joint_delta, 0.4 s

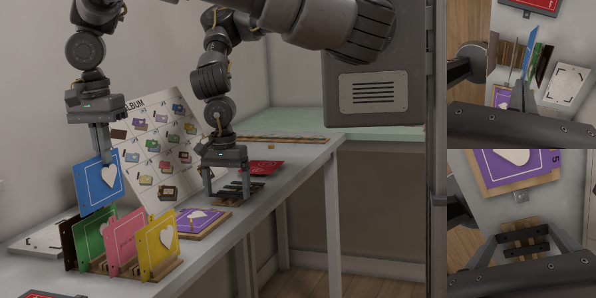R joints 91 19 -122 117 -60 -13 -74, 410 -160 30, 0 0 -100, 97 -22 0, 96. L joints 114 20 -121 92 -68 24 57, 558 198 223, -4 0 -100, 97 -22 -4, 1. Torso joints 759. Base. Camera 42 1255 499, 24 -94 -24, -97 -23 -8

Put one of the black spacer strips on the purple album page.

R534448538482473557542496 L500500500499500500499499 B500500500
